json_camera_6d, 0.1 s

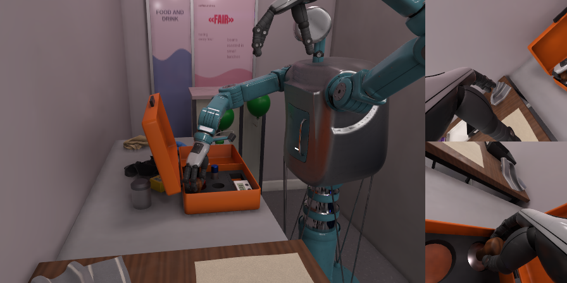R -49 140 1026, 0 95 31, -50 27 -82, 31, tips 15 25 124, 21 70 125, 4 71 125. L 152 -197 673, 0 95 31, 99 -5 14, 96, tips 15 12 123, 21 -106 124, 4 -106 125. Base. Camera 1340, 0 -95 -31
{"right": {"position": [-0.049, 0.140, 1.026], "rotation": [0.866, 0.158, -0.475, -0.501, 0.271, -0.822], "gripper": 0.031, "thumb": [0.015, 0.025, 0.124], "index": [0.021, 0.070, 0.125], "middle": [0.004, 0.071, 0.125]}, "left": {"position": [0.152, -0.197, 0.673], "rotation": [-0.146, -0.310, 0.940, 0.989, -0.050, 0.137], "gripper": 0.096, "thumb": [0.015, 0.012, 0.123], "index": [0.021, -0.106, 0.124], "middle": [0.004, -0.106, 0.125]}, "base": [0.000, 0.000, 0.000]}

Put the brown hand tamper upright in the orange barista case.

{"right": {"position": [-0.049, 0.144, 1.027], "rotation": [0.866, 0.159, -0.475, -0.501, 0.270, -0.822], "gripper": 0.016, "thumb": [0.016, 0.043, 0.119], "index": [0.020, 0.058, 0.122], "middle": [0.004, 0.065, 0.123]}, "left": {"position": [0.152, -0.197, 0.673], "rotation": [-0.146, -0.310, 0.940, 0.989, -0.049, 0.137], "gripper": 0.096, "thumb": [0.015, 0.012, 0.123], "index": [0.021, -0.106, 0.124], "middle": [0.004, -0.106, 0.125]}, "base": [0.000, 0.000, 0.000]}
